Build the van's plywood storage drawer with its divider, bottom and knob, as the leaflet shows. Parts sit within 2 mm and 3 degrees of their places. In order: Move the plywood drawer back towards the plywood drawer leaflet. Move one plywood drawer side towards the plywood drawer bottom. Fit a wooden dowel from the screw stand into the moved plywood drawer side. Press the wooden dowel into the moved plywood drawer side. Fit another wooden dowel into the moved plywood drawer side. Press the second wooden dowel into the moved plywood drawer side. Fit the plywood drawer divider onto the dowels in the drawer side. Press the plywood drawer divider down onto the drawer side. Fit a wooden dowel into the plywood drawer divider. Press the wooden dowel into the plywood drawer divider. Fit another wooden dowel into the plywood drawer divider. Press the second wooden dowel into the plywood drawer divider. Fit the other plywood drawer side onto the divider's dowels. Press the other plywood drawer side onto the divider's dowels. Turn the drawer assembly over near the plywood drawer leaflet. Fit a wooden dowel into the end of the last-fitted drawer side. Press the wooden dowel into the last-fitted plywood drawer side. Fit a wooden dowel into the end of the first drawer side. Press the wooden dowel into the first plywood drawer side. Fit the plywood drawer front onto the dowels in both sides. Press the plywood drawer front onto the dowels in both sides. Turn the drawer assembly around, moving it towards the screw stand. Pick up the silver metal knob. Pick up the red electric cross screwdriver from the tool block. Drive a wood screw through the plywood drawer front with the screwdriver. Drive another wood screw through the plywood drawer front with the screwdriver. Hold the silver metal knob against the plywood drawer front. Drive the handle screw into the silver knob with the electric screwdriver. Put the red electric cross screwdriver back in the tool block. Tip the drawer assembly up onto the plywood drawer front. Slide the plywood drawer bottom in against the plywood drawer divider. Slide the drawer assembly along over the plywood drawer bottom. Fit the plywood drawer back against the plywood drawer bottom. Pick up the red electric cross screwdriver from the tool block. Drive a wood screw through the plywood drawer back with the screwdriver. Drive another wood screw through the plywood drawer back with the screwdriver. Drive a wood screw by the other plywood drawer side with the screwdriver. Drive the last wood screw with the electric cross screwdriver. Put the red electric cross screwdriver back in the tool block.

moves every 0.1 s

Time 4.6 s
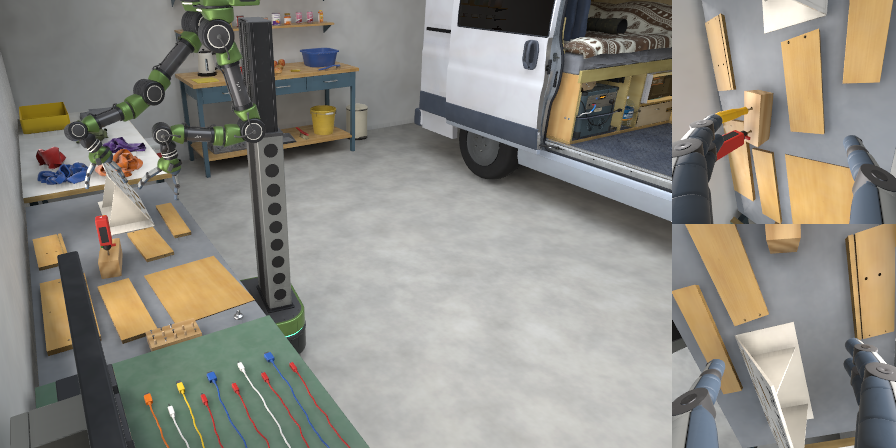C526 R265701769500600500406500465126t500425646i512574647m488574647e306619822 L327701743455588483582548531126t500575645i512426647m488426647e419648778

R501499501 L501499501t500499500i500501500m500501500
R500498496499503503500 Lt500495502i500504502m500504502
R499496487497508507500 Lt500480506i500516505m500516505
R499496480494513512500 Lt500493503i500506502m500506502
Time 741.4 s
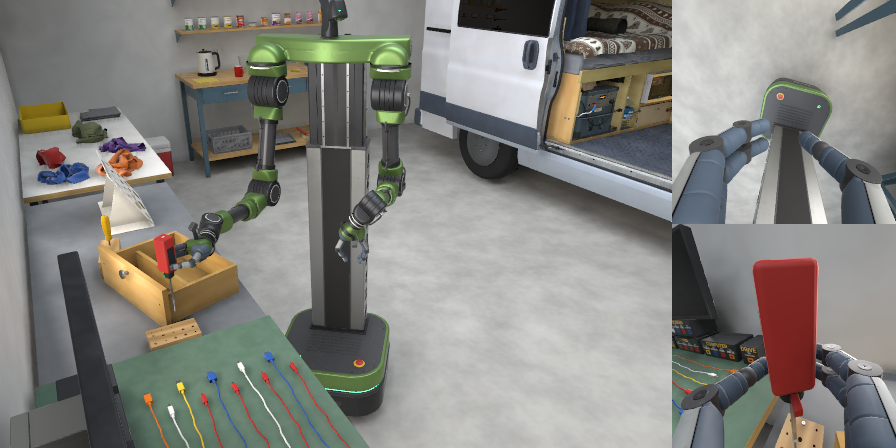C526 R381694590440507420420501560034t500479641i512530648m488530648e435694723 L516736667503599513400502506030t500524646i512477647m488477647e557693741

R509454549500505493500 L459503495489529503500t500495500i500505500m500505500
R503457559500508490500 L457503494488531503500t500496499i500503499m500503499
R494464567501510486500 L456503494488531503500t500483493i500514495m500514495
R485471570501512483500 L456503493488531503500t500494498i500505499m500505499
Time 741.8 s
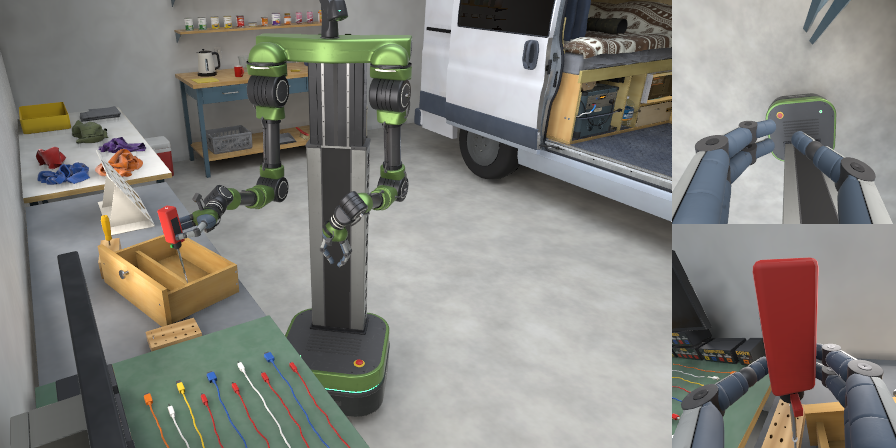C526 R382681610435516426427510567034t500479641i512530648m488530648e441696737 L501738664502600498409503542010t500513642i512486644m488486644e558695733

R478478571501514481500 L456503493488531503500t500486494i500511496m500511496
R473484570501516480500 L456503493488531503500t500508504i500495503m500495503
R470488570501516480500 L457503493488531503500
R467491569502516479500 L457503493488531503500i500493503m500493503
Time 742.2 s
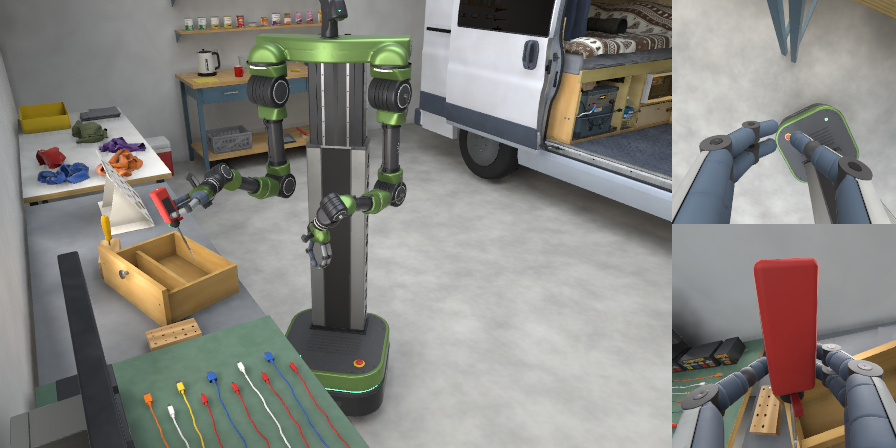C526 R372676635429534439444525579034t500479641i512530648m488530648e447696747 L485739661496598483431509572015t500517645i512484646m488484646e555696724

R465494569502516479500 L457503493488532503500
R464495568502517478500 L457503493488532503500
R463498568502517478500 L457503493488531503500
R462499568502517478500 L458503493488531503500
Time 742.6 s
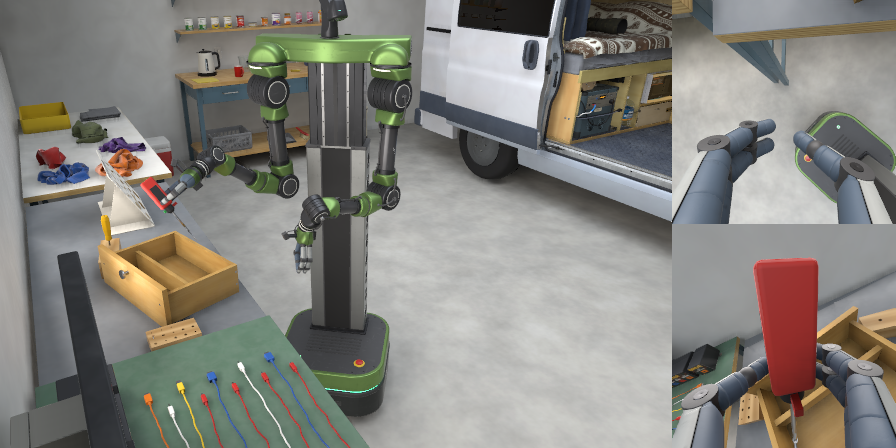C526 R359675659430555454469535588034t500479641i512530648m488530648e451695747 L469740658484595473462520591019t500519646i512482647m488482647e548696717

R461501568502517478500 L458503493488531503500
R461501567502517478500 L458503493487531503500
R461503567502517479500 L458503493487531503500
R461504567502517479500 L458503492488532503500
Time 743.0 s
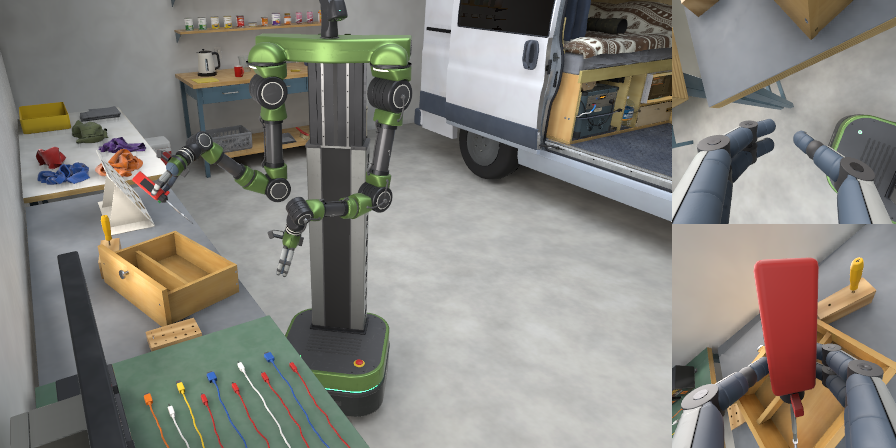C526 R345677683439573468497537593034t500479641i512530648m488530648e444696741 L454742655470589467498534594019t500519646i512482647m488482647e540695711

R461507567502516478500 L458503492488532503500
R461508567502516478500 L458503492488531503500
R462510567502516478500 L458503492487531503500
R463512567502516479500 L458503492488531502500
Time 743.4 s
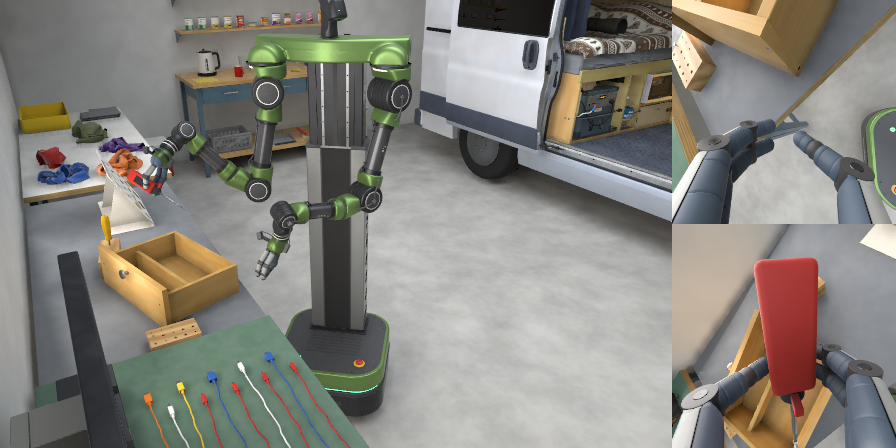C526 R332681706457588480524533591034t500479641i512530648m488530648e428695739 L438743651454583469531548582019t500519646i512482647m488482647e530692705

R463516567503516479500 L460503492488530502500
R464520566503515480500 L463502492489528502500
R466524564503515480500 L472502494491522502500
R468529562502514481500 L480500496494515502500
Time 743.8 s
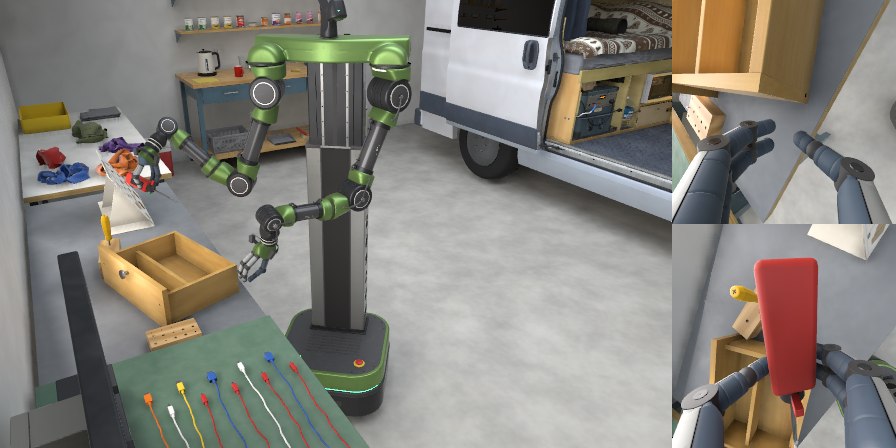C526 R319690729478597489548521585034t500479641i512530648m488530648e411691743 L425744649444579475553557562019t500519646i512482647m488482647e520688699

R471536558502513482500 L490500498497508501500
R473543555502512484500
R477552548502511486500
R481559540502509488500
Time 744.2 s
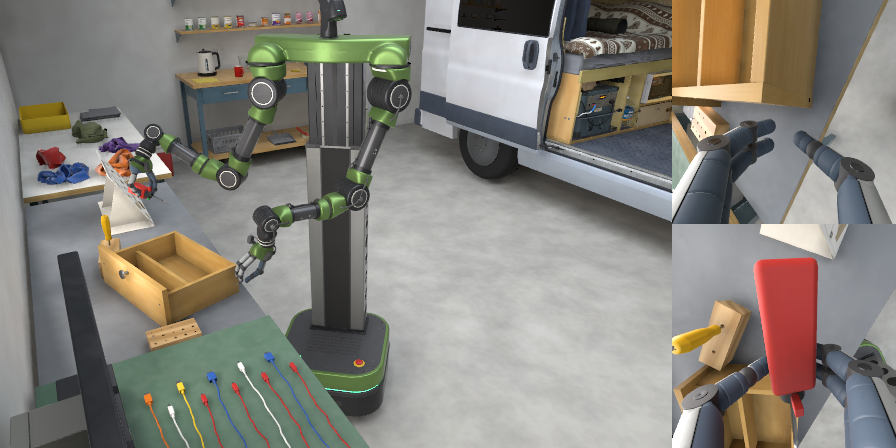C526 R311704746495600492561510578034t500479641i512530648m488530648e401686749 L423744648442578477556559559019t500519646i512482647m488482647e518687698

R487566529501507491500
R492570520501505494500
R496569512
R499561506501502499500
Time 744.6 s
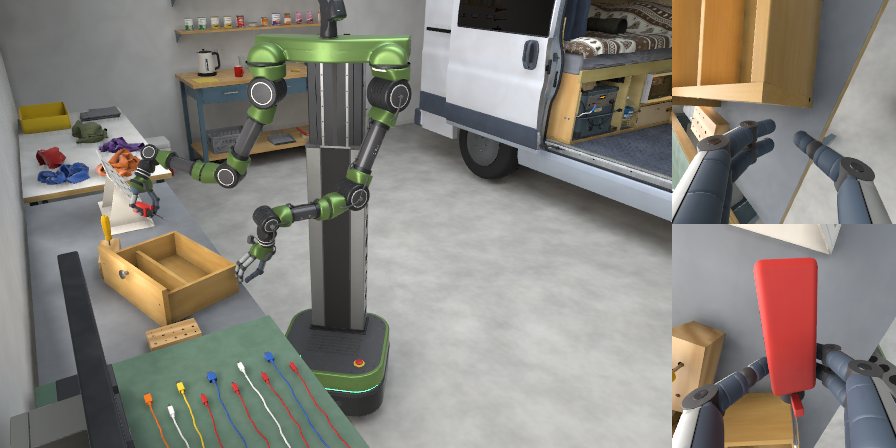C526 R307731755505600493568502574034t500479641i512530648m488530648e400685751 L423744648442578477556559559019t500519646i512482647m488482647e518687698

R504543498
R509524493
R509509493
R506502496
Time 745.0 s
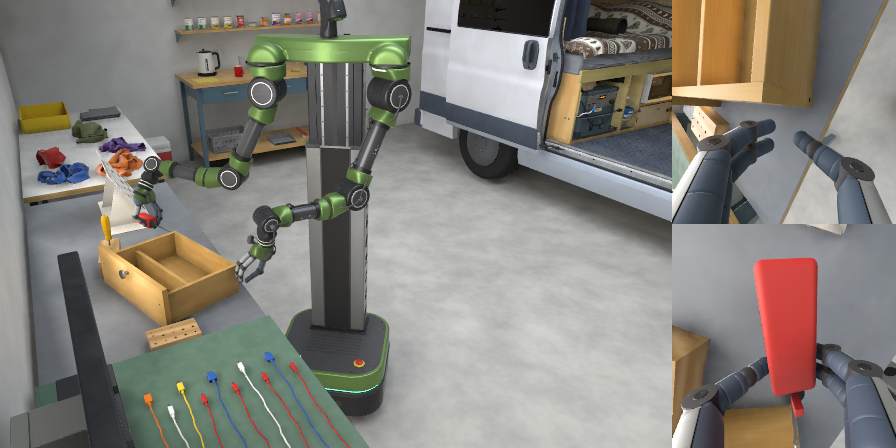C526 R309740753505600493568502573034t500479641i512530648m488530648e402686750 L423744648442578477556559559019t500519646i512482647m488482647e518687698

hold
hold
hold
L501499501
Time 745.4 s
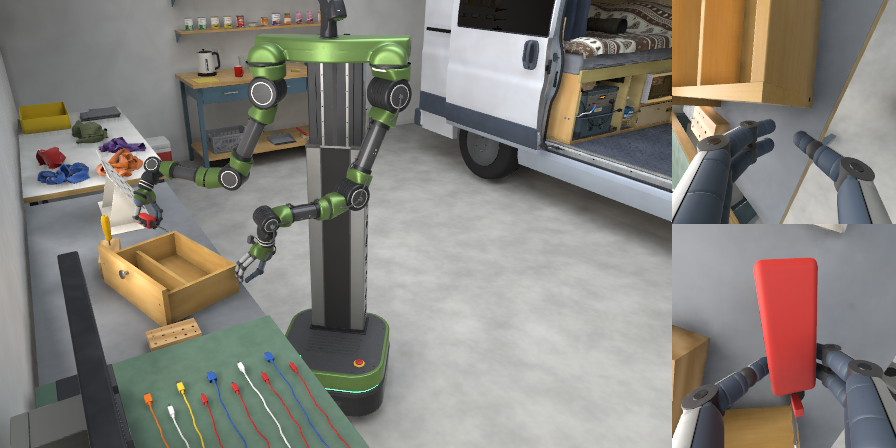C526 R309740753504600493568502573034t500479641i512530648m488530648e403687750 L423744648442578477556559559019t500519646i512482647m488482647e518687698

hold
L502499501
hold
hold
hold
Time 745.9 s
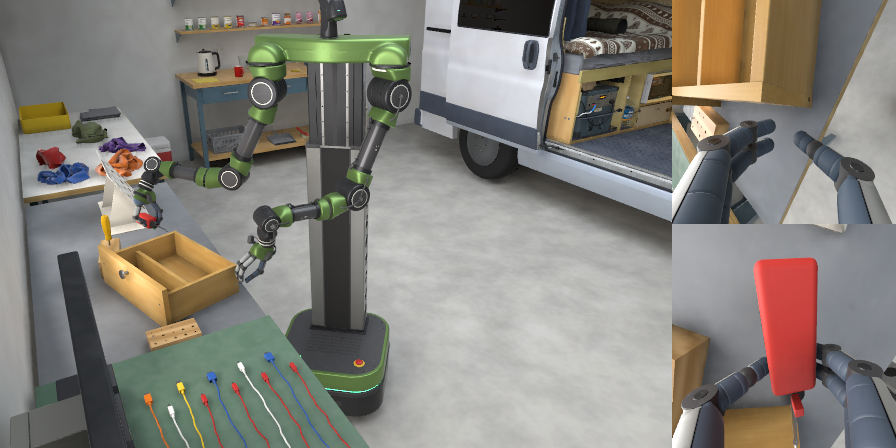C526 R309740752504600493568502573034t500479641i512530648m488530648e403687750 L423744648442578477556559559019t500519646i512482647m488482647e518687698

R504500498501500501500 L498499504
R506502495502500502500 L495500508500501501500
R507502495 L494500508
hold
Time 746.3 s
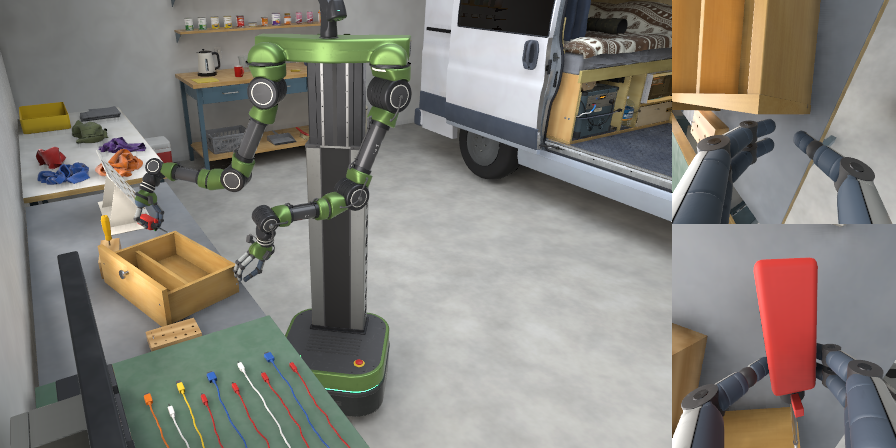C526 R310741751503600495568502573034t500479641i512530648m488530648e405688749 L421744650442578477556559559019t500519646i512482647m488482647e518687699

hold
hold
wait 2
R503498499 L500499502
R505498497 L499499503
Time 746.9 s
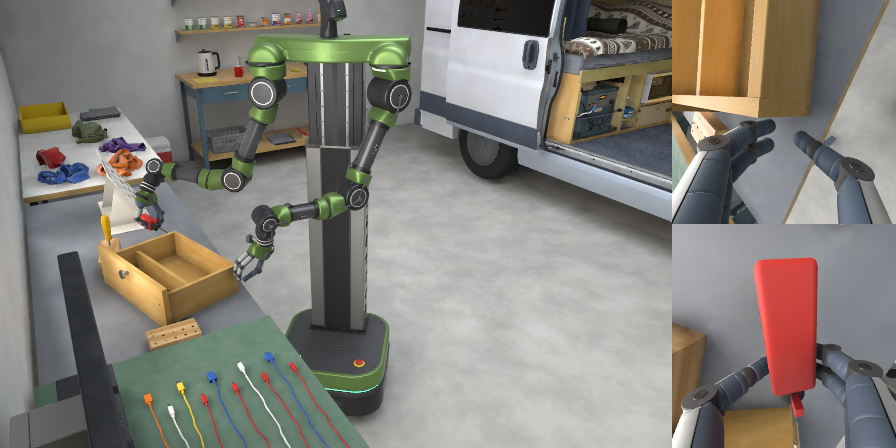C526 R311741751503600495568502573034t500479641i512530648m488530648e406688748 L421744651442578477556559559019t500519646i512482647m488482647e517687699

R506498496
R506498496
R505498496
R505498497
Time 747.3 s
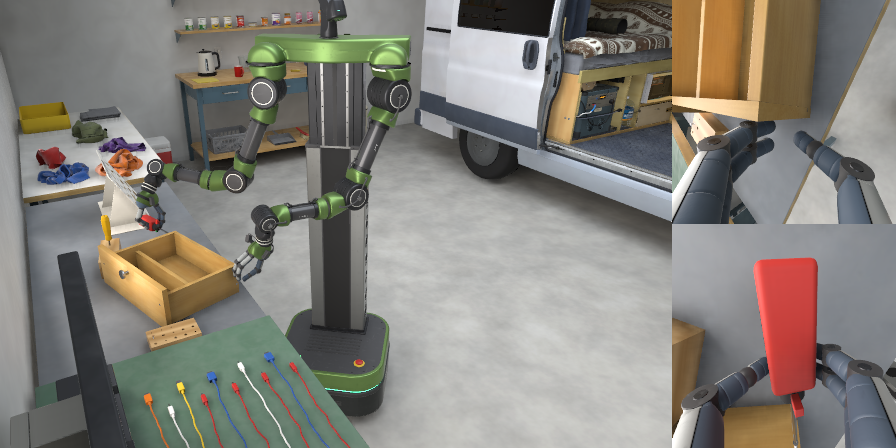C526 R312742749503600495568502573034t500479641i512530648m488530648e407689748 L421744651442578477556559559019t500519646i512482647m488482647e517687699

R504498498
hold
R502498500
hold
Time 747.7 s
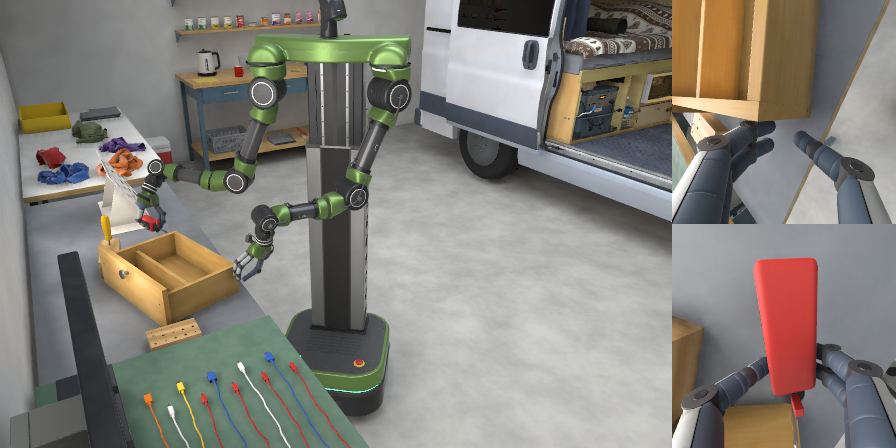C526 R313742748503600495568502573034t500479641i512530648m488530648e408689747 L421744651442578477556559559019t500519646i512482647m488482647e517687699

hold
hold
R503498499
R504498498
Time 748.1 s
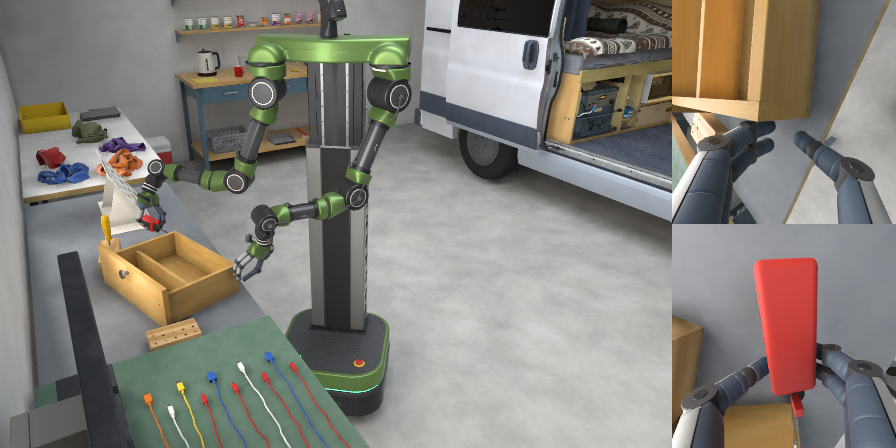C526 R313742748503600495568502573034t500479641i512530648m488530648e408689747 L421744651442578477556559559019t500519646i512482647m488482647e517687699

R505498497
R505497497
R505497497 L500499501
R505498497 L499499503
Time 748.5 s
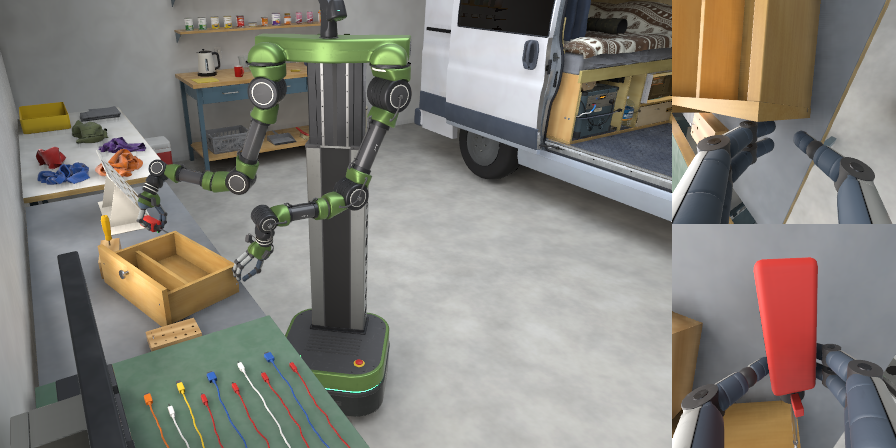C526 R314741747503600495568502573034t500479641i512530648m488530648e410690747 L420744651442578477556559559019t500519646i512482647m488482647e517687699

R505498497 L498499504
R506498496 L498499504
R507498495 L497499505
R508499494 L496499506
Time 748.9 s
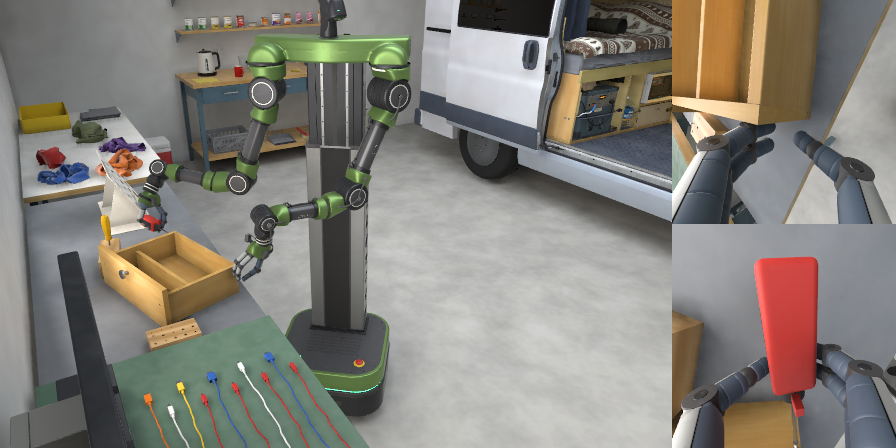C526 R315741747502600495568502573034t500479641i512531648m488530648e411690746 L420744651442578476555559559019t500519646i512482646m488482647e517687699

R509500493 L495499507500501500500
R510501493t500536480i500459481m500459482 L494499508
R510501492 Li500499501
R510501492
